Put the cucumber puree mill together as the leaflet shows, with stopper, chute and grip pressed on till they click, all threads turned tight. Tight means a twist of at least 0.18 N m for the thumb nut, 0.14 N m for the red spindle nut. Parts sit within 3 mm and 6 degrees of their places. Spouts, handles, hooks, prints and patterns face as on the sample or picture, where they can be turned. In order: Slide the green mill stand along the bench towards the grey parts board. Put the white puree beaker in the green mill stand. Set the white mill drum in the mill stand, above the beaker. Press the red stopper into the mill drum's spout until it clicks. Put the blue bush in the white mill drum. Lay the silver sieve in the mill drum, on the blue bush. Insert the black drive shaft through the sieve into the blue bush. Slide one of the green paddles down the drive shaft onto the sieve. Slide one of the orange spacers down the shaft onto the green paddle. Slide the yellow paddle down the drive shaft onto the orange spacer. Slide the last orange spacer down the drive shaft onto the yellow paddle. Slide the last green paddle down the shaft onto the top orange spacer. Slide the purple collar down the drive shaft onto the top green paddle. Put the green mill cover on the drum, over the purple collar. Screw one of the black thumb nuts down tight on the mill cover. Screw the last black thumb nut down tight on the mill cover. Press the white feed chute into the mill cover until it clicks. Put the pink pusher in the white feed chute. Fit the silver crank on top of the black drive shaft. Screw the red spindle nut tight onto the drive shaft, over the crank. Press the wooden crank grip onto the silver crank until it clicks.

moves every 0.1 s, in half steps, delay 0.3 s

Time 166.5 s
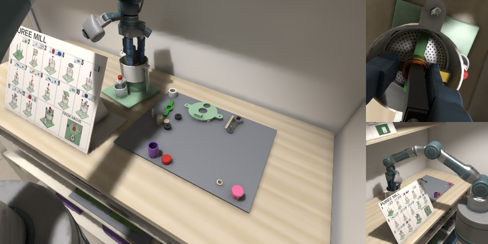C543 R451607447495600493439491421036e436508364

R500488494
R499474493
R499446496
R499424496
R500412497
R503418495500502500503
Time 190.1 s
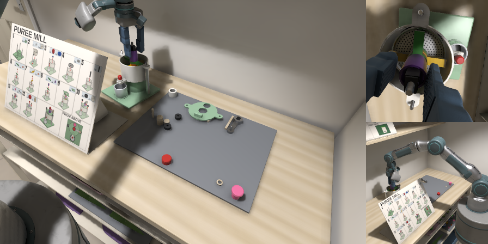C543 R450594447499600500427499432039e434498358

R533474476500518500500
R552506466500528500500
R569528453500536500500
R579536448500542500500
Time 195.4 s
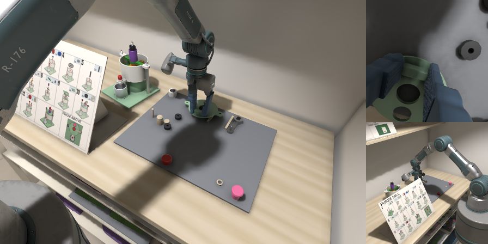C543 R515626408505600496413507549030e467502347

R480392496
R470394497500502500500
R456398497
R443406497499502503500
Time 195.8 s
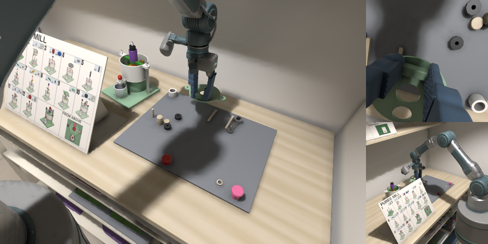C543 R513605407505600496413507549030e461492340

R428416495499502503500
R415432496501504502500
R402446494501504502500
R395466494502504504500
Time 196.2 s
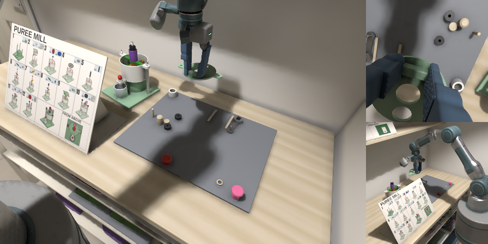C543 R503585407505600496414506550030e452481334

R392482494502504504500
R391494497502506503500
R392502500
R393508512502504503500
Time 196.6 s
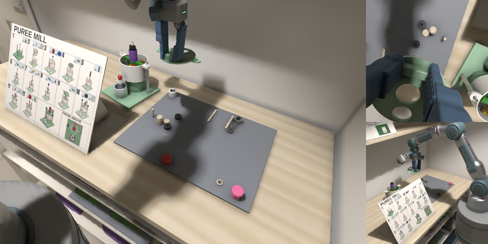C543 R482575406504600497415505553030e440474327

R398510529502506503500
R413510557502506503500
R430510576502504503500
R451508593502504503500
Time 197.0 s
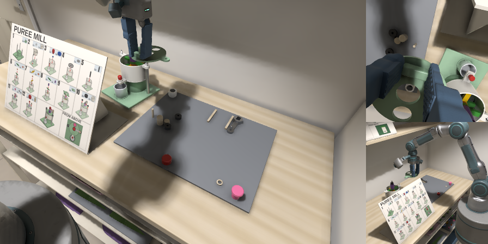C543 R459576408503600498417503556030e432472327

R469506601504504502500
R485504601504502502500
R495504592504502502500
R499508570
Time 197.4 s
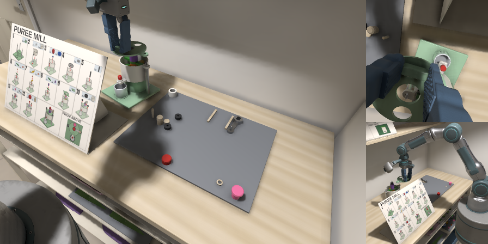C543 R446579425501600498419502559030e429480341

R500514544
R503524520
R502534503
R502534496
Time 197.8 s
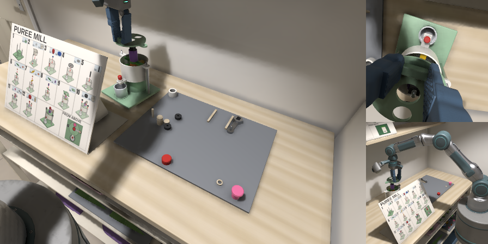C543 R444581443500600499420500560030e430491353

R502526496
R500512497
R500504497
hold
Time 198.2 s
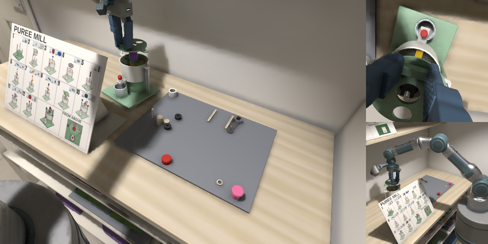C543 R444588445500600500420500560030e430494355

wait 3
R502496496
R504496495
hold
hold
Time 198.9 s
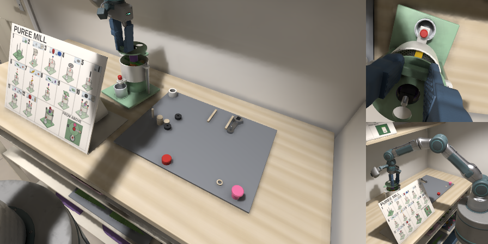C543 R444590445500600500420500560030e430494355

hold
R500498497
R500502497
R500506497
R499508496
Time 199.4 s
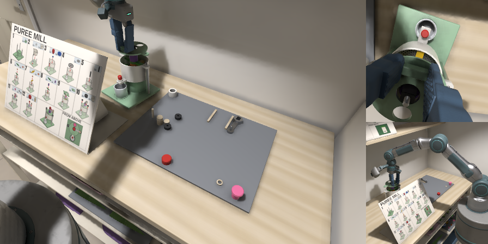C543 R445590445500600500420500560030e431494355

R499508496
R500506497
R500506497
R500508497
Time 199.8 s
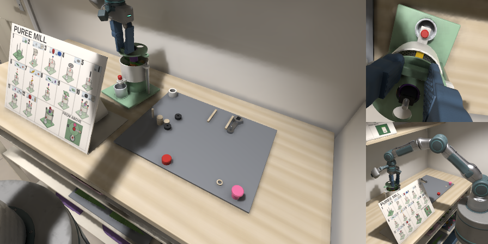C543 R444592445500600500420500560030e431494355

R500508497
R500506497
R502506496
R502508496
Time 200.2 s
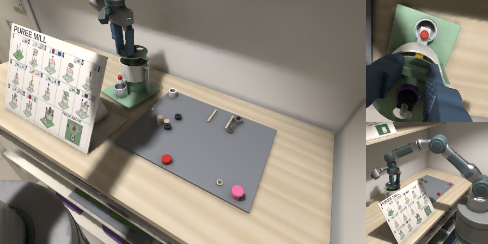C543 R444594445500600500420500560030e431495356

R500508497
R500508497
R500506497
R500506497
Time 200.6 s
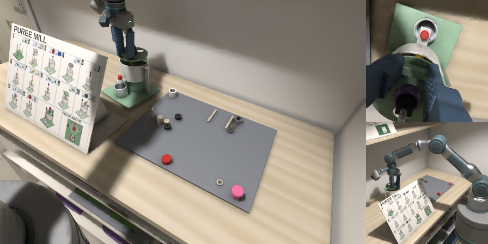C543 R445596445500600500420500560030e431496357

R500508497
R500508497
R500506497
R501504494
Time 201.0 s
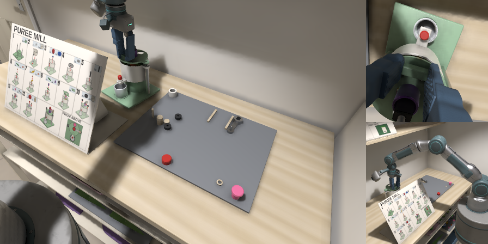C543 R444598445500600500420500560030e431497357

R499504496
R500500497
hold
hold
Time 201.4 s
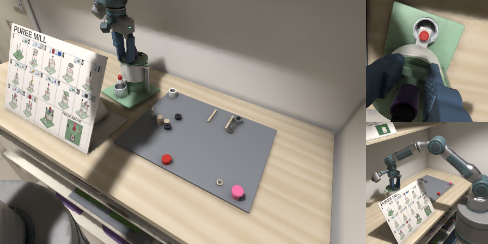C543 R444600445500600500420500560030e431497358

R500498497500502500510
R500498497500502500508
hold
hold
hold
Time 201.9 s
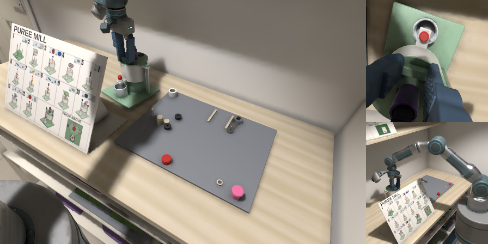C543 R444600445500600500420500560034e431497358

hold
R500488497
R500474497500498500500
R504450495500494500500
R510434487500488500494
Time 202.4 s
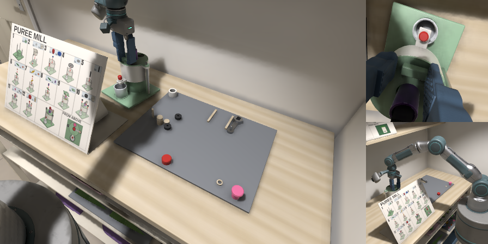C543 R444600445500600500420500560039e431497358

R532438472502466499500
R550458456500444500500
R567480443500428500500
R574492438500420500500
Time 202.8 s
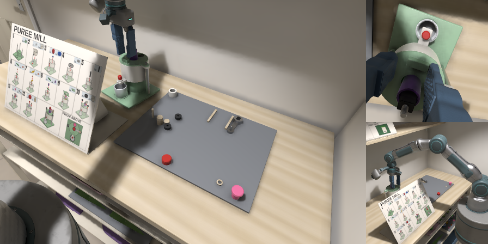C543 R446590444500600500416500554038e432492353

R574496437500416500500
R573496436498416498500
R575496435498416498500
R575496436498416500500
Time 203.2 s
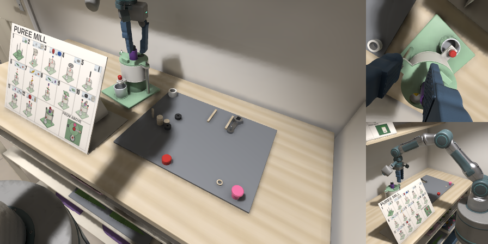C543 R460587432500600501400500503033e438485345

R574496436498416499500
R575496437498416499500
R575502435498416499500
R572512437499418499500
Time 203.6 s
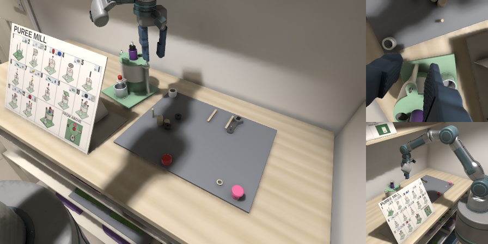C543 R476586419499600501417500444033e444481337

R564538444499428498500
R552564454499440498500
R537580470499456498500
R524584479500472498500
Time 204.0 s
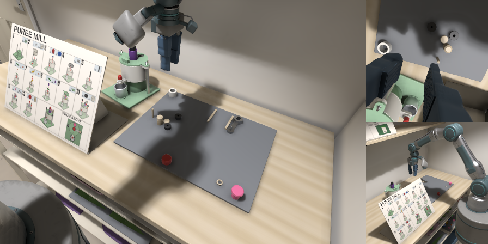C543 R492588406499600501464500407033e450480332

R512588486500484498500
R505588492500492498500
R502586496
R500580498
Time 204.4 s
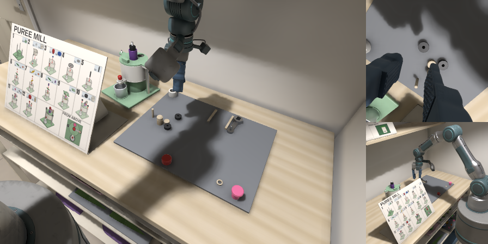C543 R499606400499600500493500400033e457486336

R498562498
R498538498
R498514498
R498502498
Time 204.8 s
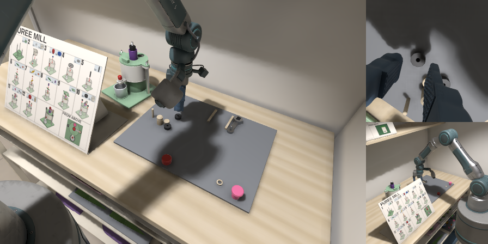C543 R500624400499600500495500400033e462494342

hold
R500498500
R500500500
R500506500
